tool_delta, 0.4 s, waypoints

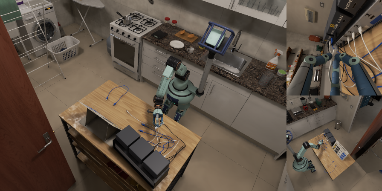R 206 1382 981, -3 24 -97, 23 95 22, 3, tips 0 -14 146, 7 4 146, -2 6 142. Base. Camera 1574, 4 72 69, 100 -6 0

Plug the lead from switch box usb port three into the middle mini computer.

R522507589522487493514t500523487i473485478m518485484 B500500500
